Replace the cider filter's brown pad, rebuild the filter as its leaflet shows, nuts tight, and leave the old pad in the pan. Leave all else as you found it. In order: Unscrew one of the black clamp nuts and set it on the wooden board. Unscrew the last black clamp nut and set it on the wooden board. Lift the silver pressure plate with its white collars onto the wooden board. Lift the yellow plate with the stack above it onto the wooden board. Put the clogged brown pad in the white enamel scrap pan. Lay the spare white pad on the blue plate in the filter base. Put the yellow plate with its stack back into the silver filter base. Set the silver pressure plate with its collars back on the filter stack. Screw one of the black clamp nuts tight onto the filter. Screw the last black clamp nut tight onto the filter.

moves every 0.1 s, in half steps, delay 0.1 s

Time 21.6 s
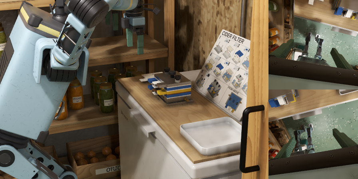C520 R497610658500600500532500405110e463557589 L472606735501600499532499405110e438571802

hold
B500499499
B500496496
B500492492
B500487488
B499483484
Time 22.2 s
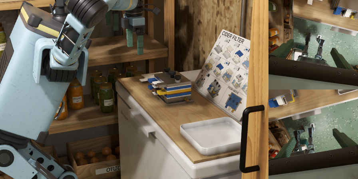C520 R497610656500600500531500405110e462557587 L473606733501600499531499405110e440571800

B499480481
B499476478
B499473475
B499470472
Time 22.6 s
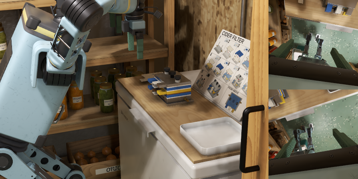C520 R497610642500600500525500403110e459557575 L478606720501600499525499403110e449571789

B499468469
B498466467
B498464466
B498463465
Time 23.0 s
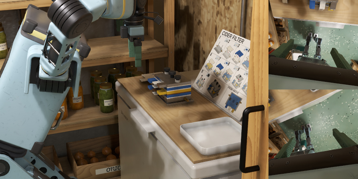C520 R496610619500600500516500401110e452557556 L484606699500600499517499401110e461571770

B498462464
B498462463
B498462464
B498463465
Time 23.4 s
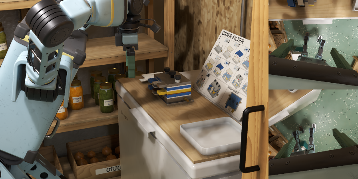C520 R492610592500600500506500400110e441557534 L489606673500600499506499400110e474571746

B498464466
B499466466
B499467468
B499469471
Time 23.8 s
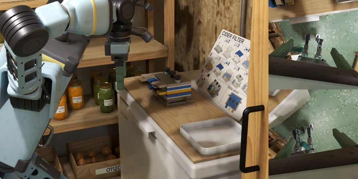C520 R485610567501600500495500400110e429557515 L490606647500600499495499400110e484571722

B499472474
B499476477
B499479480
B499483483
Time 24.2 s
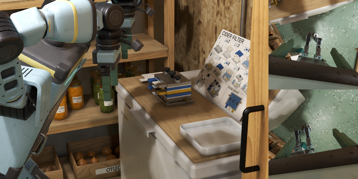C520 R479610548501600500487501401110e418557501 L490606627500600499487500401110e489571703

B499487487
B500490491
B500494495
hold
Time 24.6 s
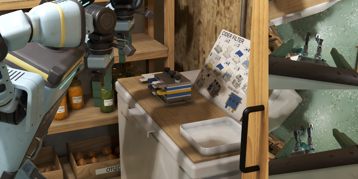C520 R474610539501600500483500401110e412557494 L489606618500600499483499401110e491571693

hold
hold
hold
hold
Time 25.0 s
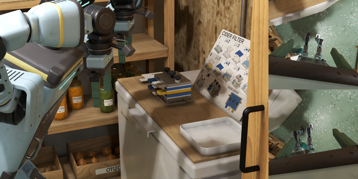C520 R474610538501600500483500402110e411557494 L489606617500600499483499402110e492571692

hold
hold
L504504512500504500460
L510510525500510500460
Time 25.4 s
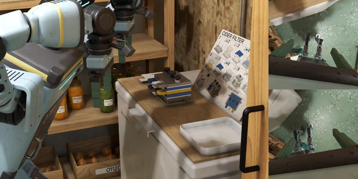C520 R474610538500600500483500402110e411557493 L489606617500600499483499402110e492571692

L520518550500520500460
L529526570500528500460
L534532586500534500500
L537534591500536500500e489552583
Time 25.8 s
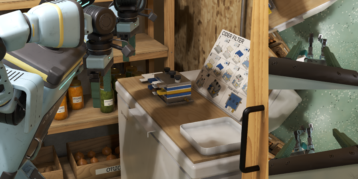C520 R474610538501600500483500402110e411557493 L493609627500600499469499405057e492578702

L537534595500538500500e481552582
L537534595502538502500e478554576
L539534595502538502500e467544574
L539536595502538500500e457534572
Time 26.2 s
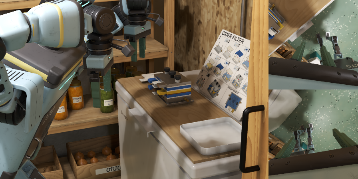C520 R474610538501600500483500402110e411557493 L501617648500600499444499417046e489590719

L537534593500538500500e456540568
L537534593500538500500e459546559
L539534593500538500500e459544551
L539534595500538500500e458540545
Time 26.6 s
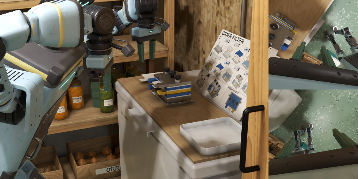C520 R474610538501600500483500402110e411557493 L509624668500600499423499436046e479599734

L537534595502538500500e458536541
L537534595502538498500e459530535
L539536593500538498500e460528531
L539536593500538500500e467522523
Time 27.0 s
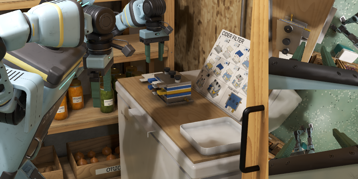C520 R474610538501600500483500402110e411557493 L517632689500600500408500460046e470607743

L539536593502540500500
L539532593500538498500
L536532587500536500500
L532528576502532500500
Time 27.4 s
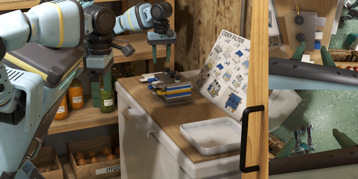C520 R474610538501600500483500402110e411557493 L526640710500600499401499488046e463611748

L525520553502522498500
L515512532500514498500
L508504515
hold
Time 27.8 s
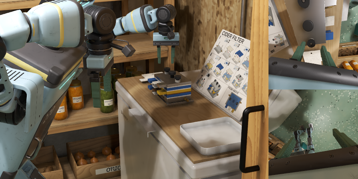C520 R474610538501600500483500402110e411557493 L531645723500600500400500506046e462613749

hold
hold
hold
L500502500500512500496
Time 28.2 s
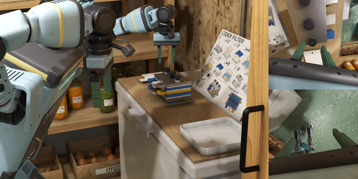C520 R474610538501600500483500402110e411557493 L531645723500600500400500506046e462613748

L500504500500528500500
L502506500500550500500
L502510502500570500500
L502512502500584500500
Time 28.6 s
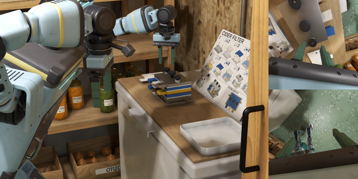C520 R474610538501600500483500402110e411557493 L531646723500600500406500534042e462613749

Re498500500 L502514502500586500500e496498501
L502520500500570500500
L500526500500546500500
L500528500500524500500
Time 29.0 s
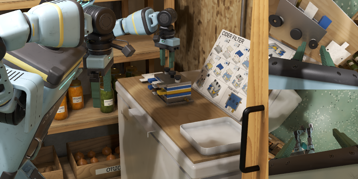C520 R474610538500600500483500402110e411557494 L532649723500600500438500578042e461614749

L500522500500508500460
L500512500500500500460
L500504500500498500462
hold
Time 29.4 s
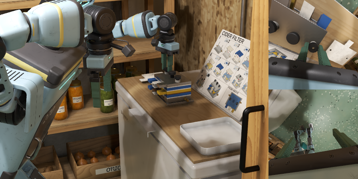C520 R474610538501600500483500402110e411557494 L532653723500600500443500582027e461615749

hold
hold
L500502500500454500500
L500502500500408500500
L500500502500392500500
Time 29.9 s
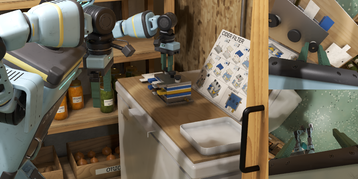C520 R474610538501600500483500402110e411557494 L532653723500600500426500567026e461615749

L500500502500390500500
L500502502502388500500
Re500500500 L500502502502388500500e498494500
L500502502502390500500
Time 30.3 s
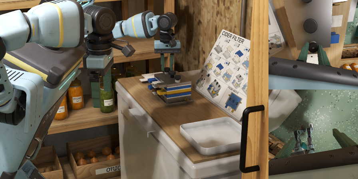C520 R474610538501600500483500402110e411557494 L532653723500600500400500491026e461615749

L500502502500390500500
L498502502502390500500
L498502500502388502500
L498500500500388502500
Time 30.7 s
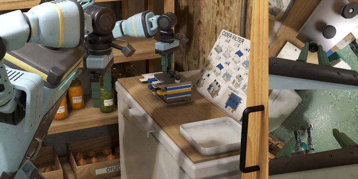C520 R474610538500600500483500402110e411557494 L532653723500600500439500421026e461615749

L498500500500390500500
L498500500502390500500e500496502
L498500500502390500500
L498500500502390500500
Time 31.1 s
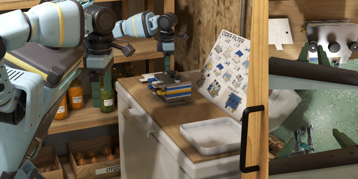C520 R474610538501600500483500402110e411557494 L532653723500600500517500402026e461615749

L498500500502390500500
L498502500502388502500
Re500502500 L498502500502388502500e500494500
L498502500502390502500
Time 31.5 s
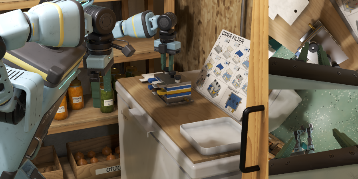C520 R474610538500600500483500402110e411557494 L532653723500600500584500446026e461615749

L500502500502390502500
L500502500502390502500
L500502500502390502500
L500500500502390502500
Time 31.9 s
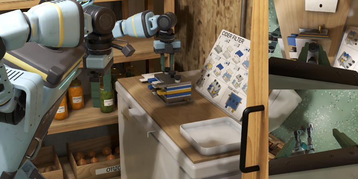C520 R474610538501600500483500402110e411557494 L532653723500600500597500525026e461615749

L500500500500396502511
L500502500500434500500
hold
hold
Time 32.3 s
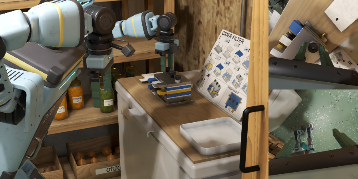C520 R474610538501600500483500402110e411557494 L532653723500600500565500576037e461615749

hold
hold
Re500502500 L500498500500548500500e500492500
L500498500500598500500
L500498500500616500500
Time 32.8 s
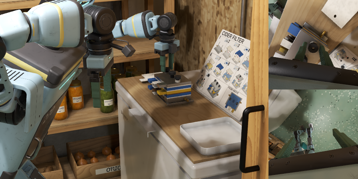C520 R474610538500600500483500402110e411557494 L532653723500600500582500558037e461615749

L500502500500618502500
L500502500498618500500
L500500500498618500500
L500500500500618500500
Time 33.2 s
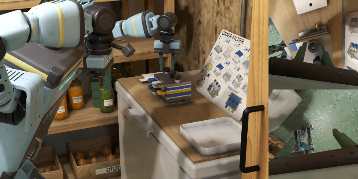C520 R474610538500600500483500402110e411557494 L532653723500600500596500473037e461615749

Re500500500 L500500500500618500500e500494500
L500500500498618500500
L500498500498618500500
L500502500500618500500
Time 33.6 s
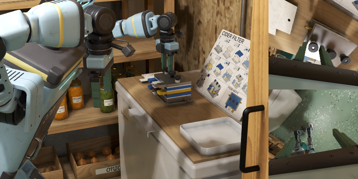C520 R474610538501600500483500402110e411557494 L532653723500600500540500409037e461614749

L500500500500618500500
L500500500500618500500
L500500500500618500500e500498502
L500500500500618500500
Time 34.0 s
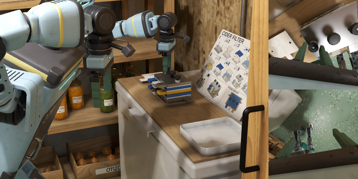C520 R474610538501600500483500402110e411557494 L532653723500600500455500411037e461615749

L500500500498618500500
L500502500498618502500
Re500502500 L500500500500618500500e500496500
L500500500500618500500
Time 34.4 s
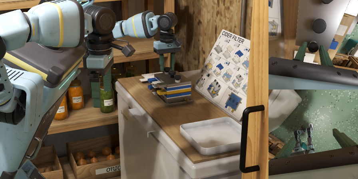C520 R474610538500600500483500402110e411557494 L532653723499600500402499479037e461615749

L500498500498618500500
L500500500498618500500
L500500500500618498500
L500500500500618500500
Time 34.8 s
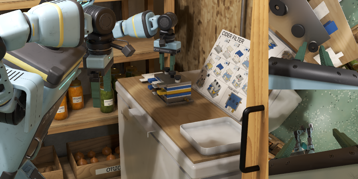C520 R474610538500600500483500402110e411557494 L532653723500600500422500562037e461615749

Re498500500 L500500500498618500500e500494500
L500500500498618500500
L500498500500610498463
L500500500500570500500
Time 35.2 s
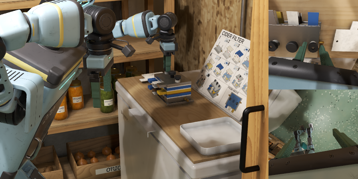C520 R474610538500600500483500402110e411557494 L532653723500600500498500600035e461615749

hold
hold
L500502500500492500500
L500502500500452500500
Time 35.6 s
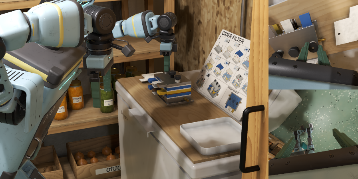C520 R474610538501600500483500402110e411557494 L532653723500600500518500598026e461615749

L500502500500406500500
L500502500500384500500
L500502500502382500500
L500502500502382500500e500496502
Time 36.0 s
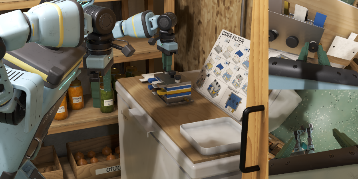C520 R474610538501600500483500402110e411557494 L532653723500600500452500588026e461615749

L500502500502382500500
L500502500502382500500
L500502502502382502500
L500502502502382502500
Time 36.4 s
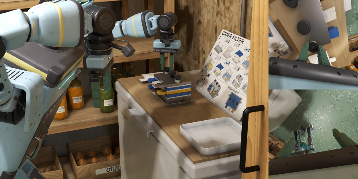C520 R474610538501600500483500402110e411556494 L532653723500600500402501518026e461615749

Re500502500 L500502502502380502500e500494500
L500502500502380502500
L500502500502382502500
L498502500502382502500
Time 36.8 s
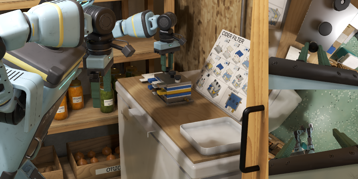C520 R474610538500600500483500402110e411557494 L532653723501600500424500435026e461615749

L498502500500382502500
L498502500500382502500
L498502500500382502500
Re500502500 L498502500500382502500e500494500
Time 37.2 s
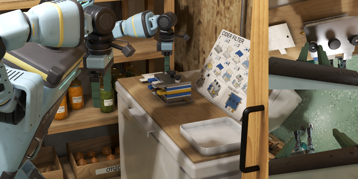C520 R474610538501600500483500402110e411557494 L532653723500600500502500400026e461615749

L498502500500382502500
L498502500502382502500
L498502500502380502500
L500502500502380502500
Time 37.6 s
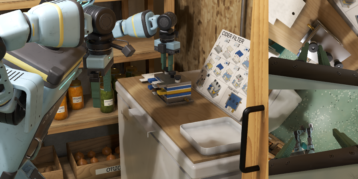C520 R474610538500600500483500402110e411557494 L532653723500600500579500438026e461615749

L500502500502382502500
L500502500502382502500e500498502
L500502500502382502500
L500502500502382502500
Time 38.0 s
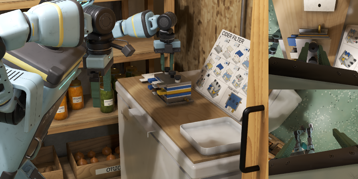C520 R474610538501600500483500402110e411557494 L532653723500600500598500522026e461615749

L500502500500390502511
L500502500500430500500
hold
hold
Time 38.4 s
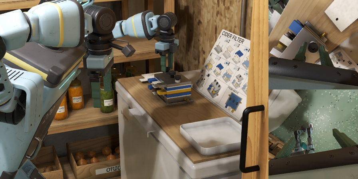C520 R474610538500600500483500402110e411557494 L532653723500600500565500576037e461615749

L500498500500500502500
hold
L500500500
hold
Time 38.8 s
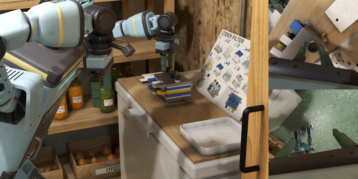C520 R474610538501600500483500402110e411557494 L532653723500600500565500576037e461615749

hold
Re500502500 L500500500500550500500e498494500
L500500500500598500500
L500498500498616498500
L500500500498618500500
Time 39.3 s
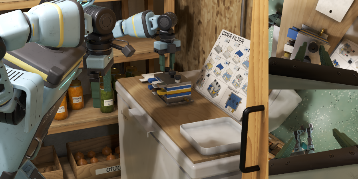C520 R474610538500600500483500402110e411557494 L532653723500600500592500539037e461614749

L500502500500618500500
L502500500500618500500
L500500500498618500500e500496502
L500500500498618500500
